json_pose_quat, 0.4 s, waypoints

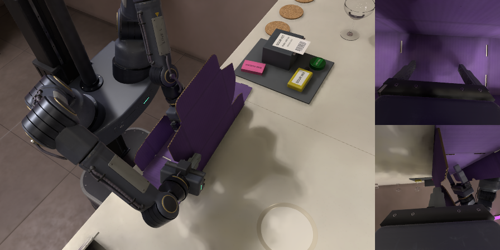R 519 -107 95, -18 90 -39, -98 -19 0, 0. L 425 28 18, 44 0 -90, 1 -100 0, 110. Base. Camera 862 -509 940, -40 46 -79, 82 56 -10
{"right": {"position": [0.519, -0.107, 0.095], "rotation": [0.351, -0.644, 0.530, 0.426], "gripper": 0.000}, "left": {"position": [0.425, 0.028, 0.018], "rotation": [0.001, -0.975, -0.006, -0.224], "gripper": 0.110}, "base": [0.000, 0.000, 0.000]}

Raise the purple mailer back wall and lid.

{"right": {"position": [0.468, -0.105, 0.077], "rotation": [0.349, -0.644, 0.529, 0.429]}, "left": {"position": [0.424, 0.026, 0.014], "rotation": [-0.006, -0.975, -0.003, -0.220]}}
